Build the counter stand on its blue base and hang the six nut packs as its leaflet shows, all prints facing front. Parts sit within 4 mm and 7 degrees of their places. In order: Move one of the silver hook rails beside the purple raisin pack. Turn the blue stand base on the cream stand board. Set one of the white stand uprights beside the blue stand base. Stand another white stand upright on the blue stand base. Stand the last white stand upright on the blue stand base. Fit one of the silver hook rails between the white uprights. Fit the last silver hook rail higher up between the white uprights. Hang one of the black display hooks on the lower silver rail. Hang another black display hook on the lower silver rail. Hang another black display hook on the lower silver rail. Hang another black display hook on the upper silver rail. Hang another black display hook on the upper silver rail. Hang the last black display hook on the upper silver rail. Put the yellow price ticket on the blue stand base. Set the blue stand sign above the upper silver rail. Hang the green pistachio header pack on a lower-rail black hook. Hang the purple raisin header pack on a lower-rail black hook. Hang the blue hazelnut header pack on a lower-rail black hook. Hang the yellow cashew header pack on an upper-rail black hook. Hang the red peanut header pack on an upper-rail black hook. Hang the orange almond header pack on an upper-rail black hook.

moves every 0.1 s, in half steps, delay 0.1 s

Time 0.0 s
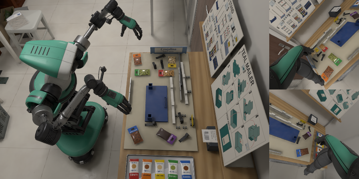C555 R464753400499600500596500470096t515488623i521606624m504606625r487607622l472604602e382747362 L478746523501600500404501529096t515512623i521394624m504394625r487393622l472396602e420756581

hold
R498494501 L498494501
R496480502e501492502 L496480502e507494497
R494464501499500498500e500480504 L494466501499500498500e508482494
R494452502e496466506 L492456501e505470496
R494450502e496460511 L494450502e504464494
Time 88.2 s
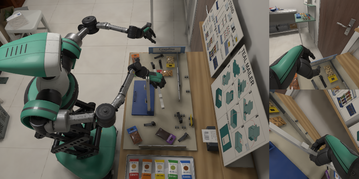C555 R518783453522594475596483521011t515534623i523560625m506560625r490541557l479541552e451738381 L517762530559581495493499400022t515479624i515427626m506457574r490460566l479461560e413741549

R488464523475478483500
R486468523476478480500r500502499l500501499
R486472523478478479500e500494509
R486474523479478481500e499506507
R487478525479478481500e498516510
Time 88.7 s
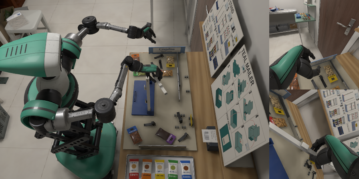C555 R516775459543582463587474543011t515534624i523560625m506560625r490543556l478542550e451735384 L517762531559581495493499400022t515479624i515427626m506457574r490460566l479461560e413741549

R487482525478478479500e497518508
R485486526480478478500e498520505
R485488526480478478500e498518505
R487488525480478478500e498518501
R484488524480476478500e497526499
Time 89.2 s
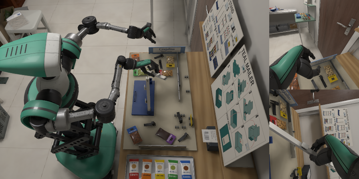C555 R513769466568561460567469567011t515534624i523560625m506560625r490543556l478542550e450740385 L517762531559581495493499400022t515479624i515427626m506457574r490460566l479461560e413741549

R484488522480476478500e498526494
R485484522480478478500e498518494
R487484521480478478500e499516494
R486482519478478479500e500510489
R488480518479478481500e500514489
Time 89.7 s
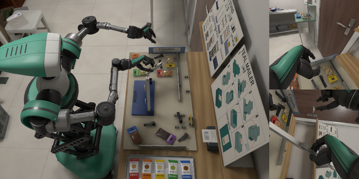C555 R510765472585540466547473584011t515534624i523560625m506560625r490543556l478542550e450745384 L517762531558581495493499400022t515479624i515427626m506457574r490460566l479461560e413741549

R488478518479478481500e499512487
R486480517478478479500e498512486
R487478515478478479500e502500484
R487480515476478480500e502502484
R489486516476478480500e502508484
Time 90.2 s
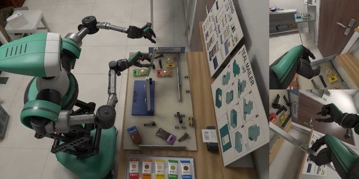C555 R507759477596517479524485596011t515534624i523560625m506560625r490543556l478542550e450747380 L517762531559581495493499400022t515479624i515427626m506457574r490460566l479461560e413741549

R491492515479480481500e500512485
R491508510483484486500e494524487
R492518508489488490500e492532491
R495516504493492494500e495522493
hold
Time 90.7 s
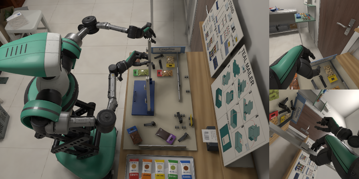C555 R505760481600500493507500600011t515534624i523560625m506560625r490543556l478542550e449753377 L516762530558581495493499400022t515479624i515427626m506457574r490460566l479461560e413741549

hold
hold
hold
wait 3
R497498499t500517494m499490496
hold
